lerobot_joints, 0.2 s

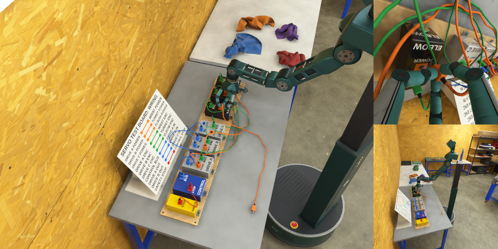R joints -21 33 60 -4 -89 -87, 521 250 106, -12 58 -81, -29 76 59, 8, tips 0 -5 147, 14 8 151, -14 8 150. Torso joints 806. Base. Camera -354 1190 1556, 49 -38 -78, -66 -75 -5
{"j1.pos": -20.7, "j2.pos": 33.0, "j3.pos": 60.4, "j4.pos": -4.1, "j5.pos": -89.1, "j6.pos": -86.8, "grip.pos": 6, "thumb_x.pos": 0.0, "thumb_y.pos": -5.2, "thumb_z.pos": 146.7, "index_x.pos": 14.3, "index_y.pos": 8.2, "index_z.pos": 150.8, "middle_x.pos": -13.6, "middle_y.pos": 7.8, "middle_z.pos": 150.4, "t1.pos": 805.6, "forward.pos": 0.0, "left.pos": 0.0, "turn_left.pos": 0.0}

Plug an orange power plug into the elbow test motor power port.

{"j1.pos": -21.0, "j2.pos": 32.4, "j3.pos": 61.4, "j4.pos": -4.0, "j5.pos": -89.7, "j6.pos": -86.5, "grip.pos": 14, "thumb_x.pos": 0.0, "thumb_y.pos": 12.2, "thumb_z.pos": 134.4, "index_x.pos": -19.8, "index_y.pos": -10.8, "index_z.pos": 123.4, "middle_x.pos": 19.5, "middle_y.pos": -11.2, "middle_z.pos": 123.2, "t1.pos": 805.6, "forward.pos": 0.0, "left.pos": 0.0, "turn_left.pos": 0.0}
